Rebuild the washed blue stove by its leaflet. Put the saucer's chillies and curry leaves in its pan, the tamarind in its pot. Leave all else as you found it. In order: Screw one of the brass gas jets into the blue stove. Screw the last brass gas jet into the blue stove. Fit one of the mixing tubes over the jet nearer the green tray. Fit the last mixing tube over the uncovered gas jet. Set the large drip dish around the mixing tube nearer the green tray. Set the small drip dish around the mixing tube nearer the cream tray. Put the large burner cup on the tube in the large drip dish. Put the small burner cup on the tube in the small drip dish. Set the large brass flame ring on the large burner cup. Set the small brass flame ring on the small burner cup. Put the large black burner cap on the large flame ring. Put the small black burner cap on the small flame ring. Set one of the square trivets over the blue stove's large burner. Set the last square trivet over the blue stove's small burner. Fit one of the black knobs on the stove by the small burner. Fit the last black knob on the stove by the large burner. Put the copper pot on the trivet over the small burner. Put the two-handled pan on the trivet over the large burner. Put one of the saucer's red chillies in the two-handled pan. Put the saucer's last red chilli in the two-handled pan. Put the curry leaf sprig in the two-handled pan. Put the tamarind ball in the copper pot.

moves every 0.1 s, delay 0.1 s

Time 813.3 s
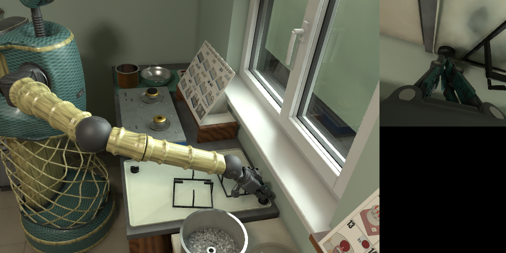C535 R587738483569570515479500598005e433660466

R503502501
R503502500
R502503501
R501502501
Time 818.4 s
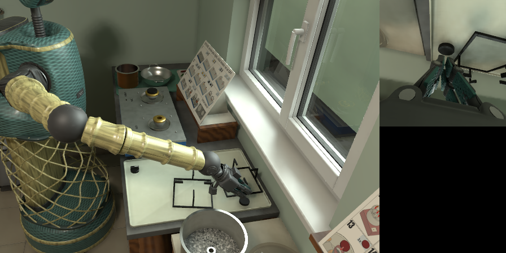C535 R565733480566574514487493599005e418643455

R496484500513522517540
R500488501512523517536
R502489502512523517500
R503491502510524517500
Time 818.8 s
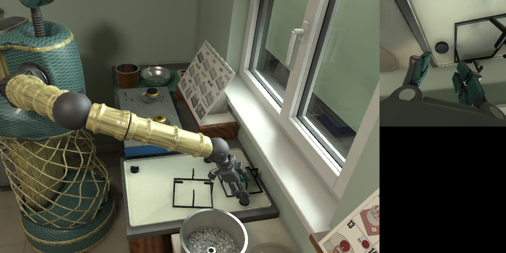C535 R563726480548587510527474593062e423634463

R504492502509525517500
R504494503507525516500e524497527
R504496502506525515500
R504497501505527515500
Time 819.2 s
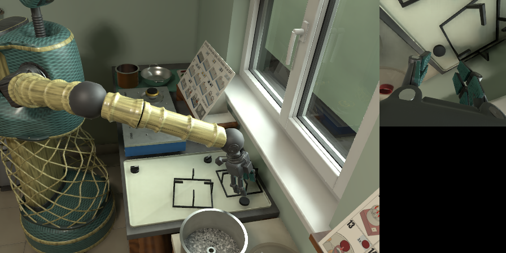C535 R565723480529595506565475572062e433633474

R505499502503527515500
R504505502502527515500
R504512502501526514500
R504523501500523513500
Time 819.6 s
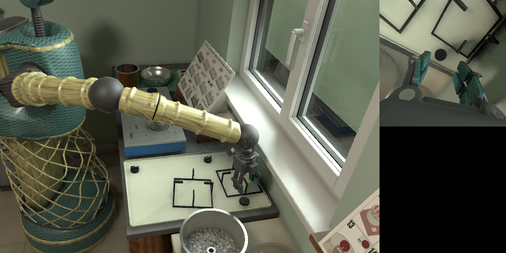C535 R566724480512599503589488543062e442635485

R503531501499519510500e523535524
R502529501498511506500e513528514
R500520500499505502500
R500509501
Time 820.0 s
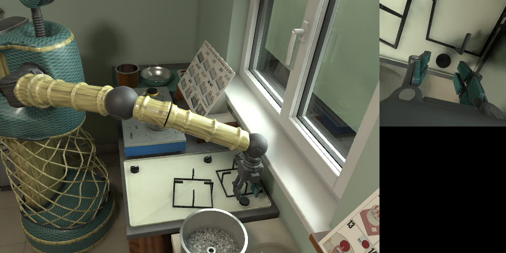C535 R568736480500600500598500522062e452648495

hold
R500500500
hold
hold
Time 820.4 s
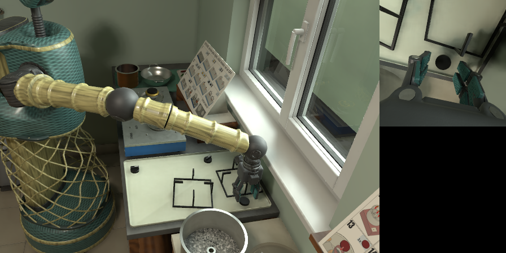C535 R568737481500600500598500521062e452649495

hold
R500506500
R501514500
R501518500
R501516500
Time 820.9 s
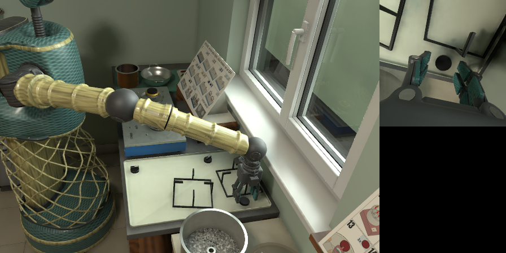C535 R568741480500600501598500521062e453653496

R500508500499500500500
hold
hold
R500500501500500500470
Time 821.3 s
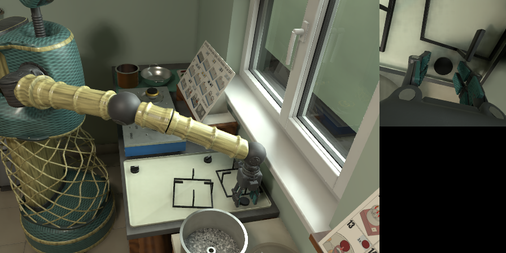C535 R568744480500600500598500521062e453654496

hold
hold
hold
hold
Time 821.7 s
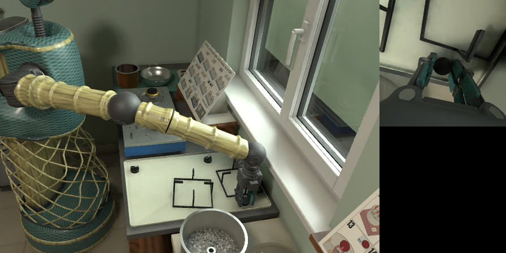C535 R568744480500600500598500521038e453654496

hold
R500491500
R499481500
R497464500
R494451501
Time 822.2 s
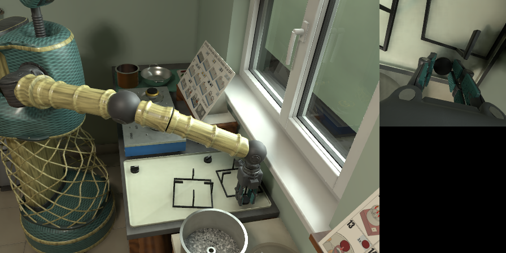C535 R568741480500600500598500521038e453652496

R486443501e482457487
R476446502e475452480
R464454501e465447474
R453463502e458446471
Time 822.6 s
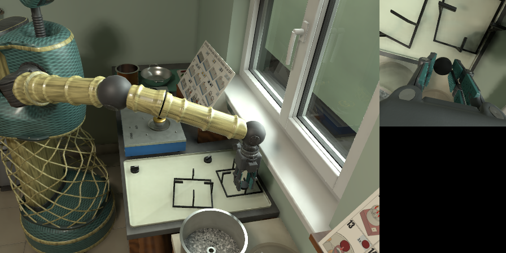C535 R562720481501600499598500521038e445634491

R445475507e455450472
R443483514e455455476
R445490525e460462483
R449493535e466466491
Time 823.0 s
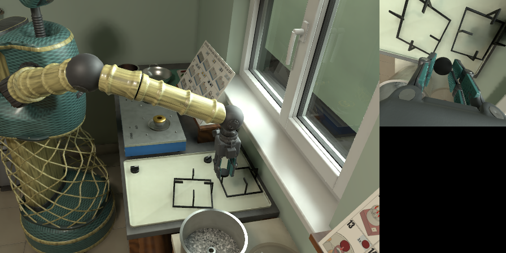C535 R541708483501600499598499521038e426612479

R455495543e474470499
R460495548e480472505
R464498551e486476509
R466499554e490478513
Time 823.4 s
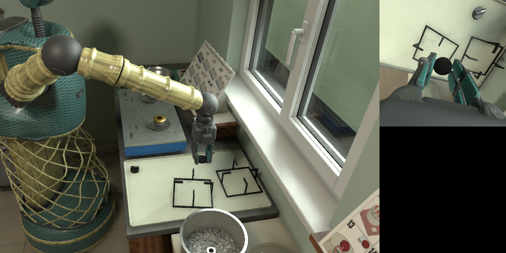C535 R521706500501600499598499521038e414598478

R469500556e494479516
R470500557e497480519
R471500557e499481521
R471500556e500482523
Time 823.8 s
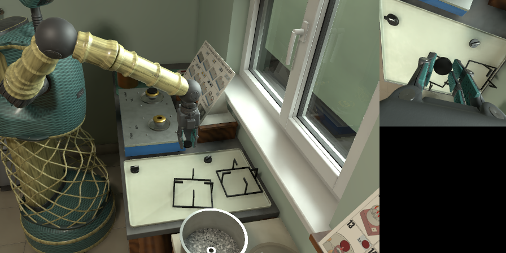C535 R507706523501600499598499521038e410588485

R472500556e500483525
R471500557e501483527
R472500555e502484528
R471500556e503484530
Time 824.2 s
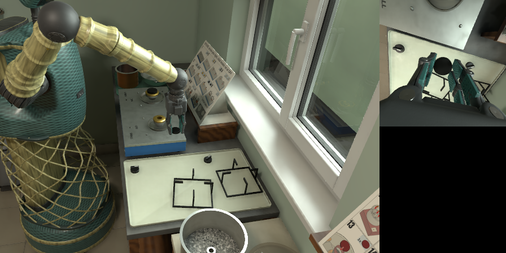C535 R495706546500600499598500521038e410580496

R471500556501500501500e503485532
R472500555e503487533
R475503549e504490531
R479506541e505493527
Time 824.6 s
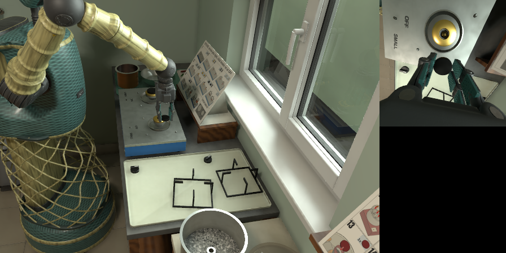C535 R483706569500600499598500521038e411573510

R487510526e508498519
R494514512e509503510
R499510504
hold
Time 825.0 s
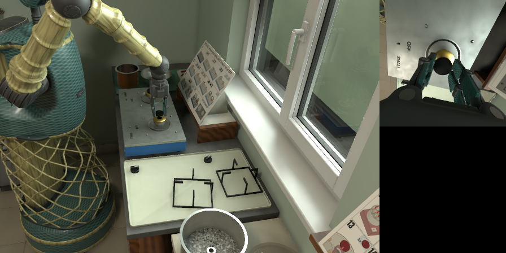C535 R477710581500600500598500521038e414571519

hold
hold
R500500500
R501502500
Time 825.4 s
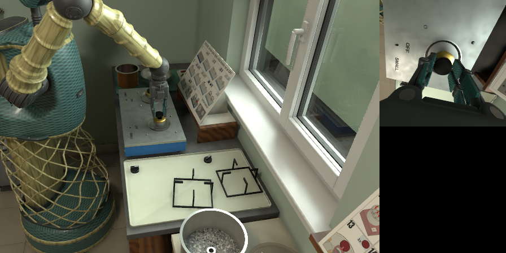C535 R476711582500600500598500521038e414572519

R501504501
R501505501
R500505501
R500504500
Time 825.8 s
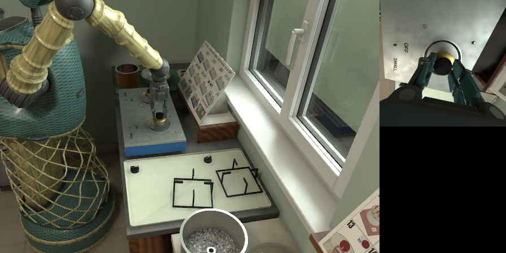C535 R477712582500600500598500521038e415572520

R500505500
R500505500
R500505501
hold
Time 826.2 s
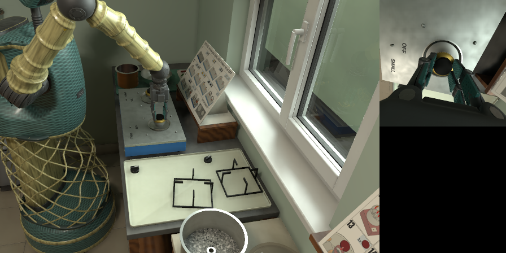C535 R477715582500600500598500521038e417573521

R500499500
hold
hold
hold
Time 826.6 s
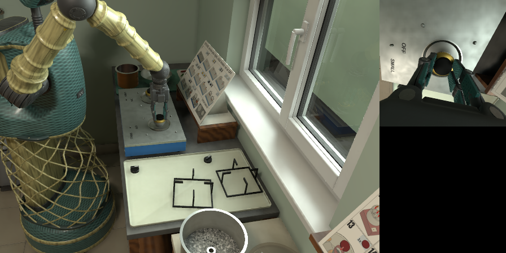C535 R477715582500600500598500521038e417573521

hold
hold
R499500500500500500513
hold
hold
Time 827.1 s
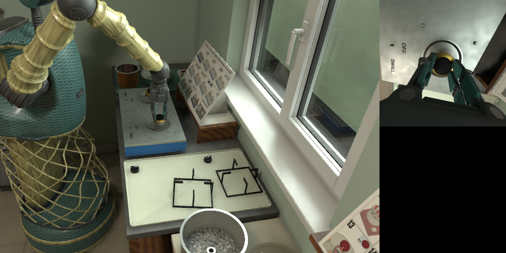C535 R477715582500600500598500521042e416573521

hold
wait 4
R500501500
hold
hold
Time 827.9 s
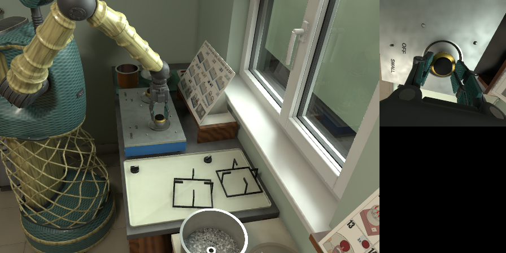C535 R477715582500600500598500521051e416573521

hold
R500492500
R500483499
R503473494
R508468486500501500497e483494480
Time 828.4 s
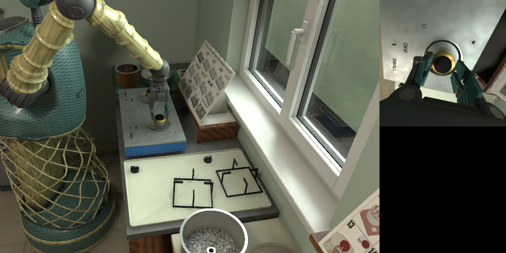C535 R477712581500600500598500521051e415572520

R516478471500503500500e488501474
R523493457500504500500e495508472
R527505450500504500500e501513472
R528508448500504500500e503515473
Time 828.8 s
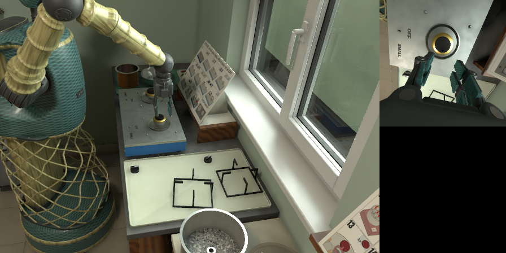C535 R483703570500600500598500517048e409572510

R528509447499505500500e504517474
R528509448499505500500e504517476
R528510447499505500500e505518477
R528510447499505499500e505518479
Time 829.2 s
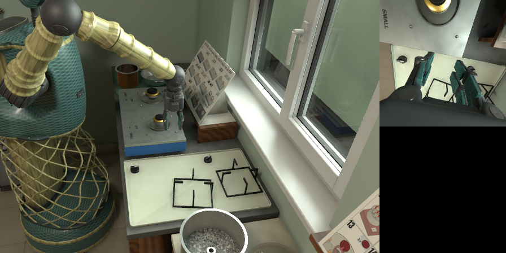C535 R497707545499600501600501510048e411581496

R528510448499505499500e505518480
R528509448499504499500e506519481
R528511449499504500500e508521482
R527514451500504500500
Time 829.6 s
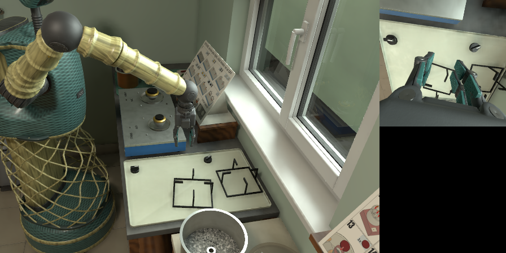C535 R509711522499600500600501503048e414590487

R521523461500504499500
R515530473
R508527486499501499500e512516497
R503519496e508510498
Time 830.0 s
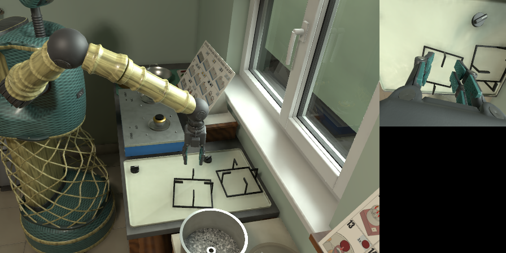C535 R516720508499600501600501499048e418597483

R500510500e504504500
Re502501501
hold
hold
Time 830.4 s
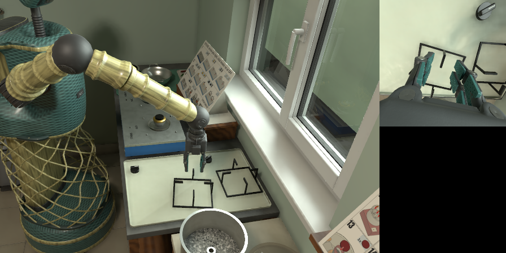C535 R517725506500600500600500498048e421600483

hold
hold
R499505501500500500476
R498511501
R499517501
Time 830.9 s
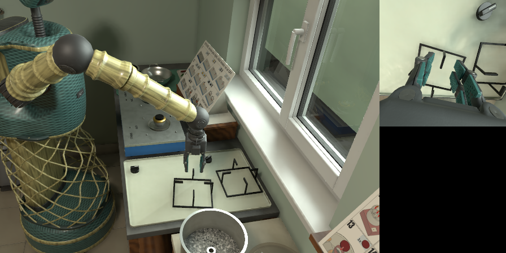C535 R517727507500600500600500498040e421600483

R499519500e507509500
R500517500e506509499
R500513500e505507499
R499507501e503504500
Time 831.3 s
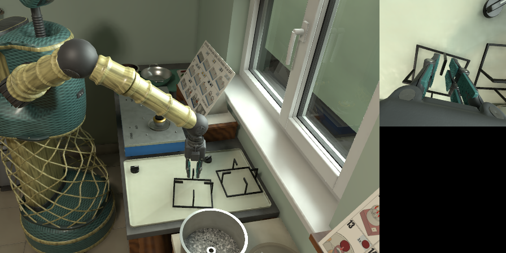C535 R517734507500600500600500498024e423604483

hold
hold
R500499500500500500475
hold
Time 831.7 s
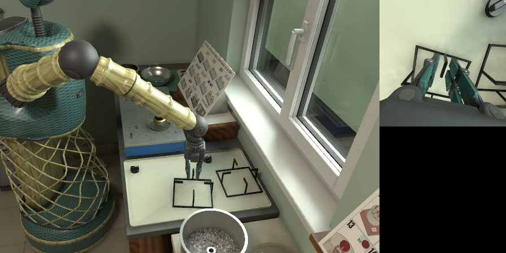C535 R516735507500600500600500498020e424605483

hold
hold
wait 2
R500491501
R499480502
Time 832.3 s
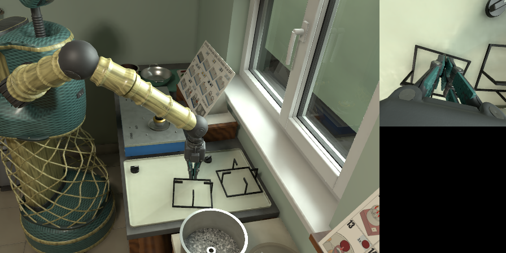C535 R516735507500600500600500498005e424604483

R496463510e487479504
R492452521499499500500e484473508
R487453538499498500500e485469516
R482463550499497500500e489470522
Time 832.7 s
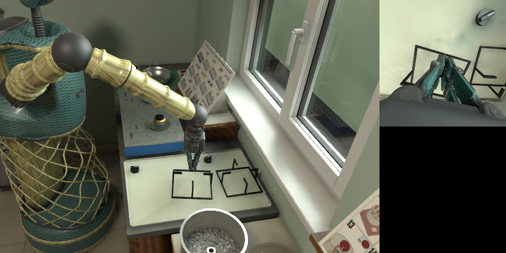C535 R514720513500600501600500499005e417594486

R480471556499497500500e492472525
R480472557500497500500e492473526
R479473557500497501500e493475528
R478474558e493477528
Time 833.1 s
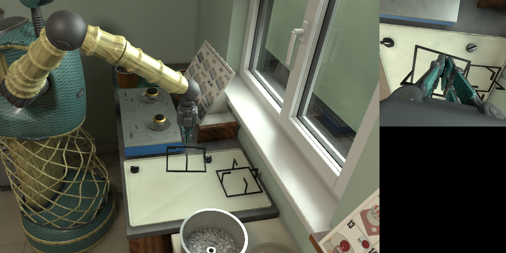C535 R506707536500600500600500503005e414582497

R478477559499498500500e494479529
R478479560500497500500e495480530
R478482561500497500500e497482532
R478484562500497500500e499483534
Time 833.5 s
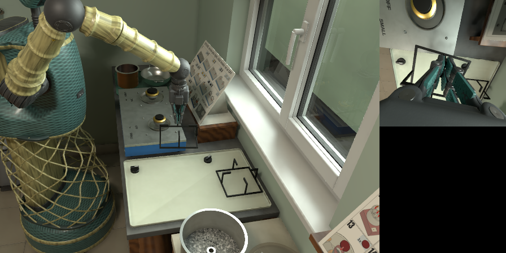C535 R496698561500600500600500506005e411574509

R477487563500497501500e500485536
R477490562500497501500e501487536
R477493563500497500500e501490538
R477495562500497500500e502491539
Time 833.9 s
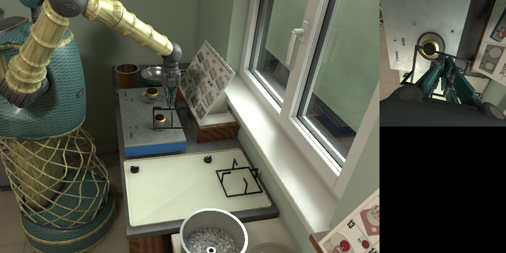C535 R488694584499600500600501510005e411569521

R477497563500497500500e503493540
R477498563500497500500e503494542
R477500563500497500500e503496544
R477500564500497500500e502497544
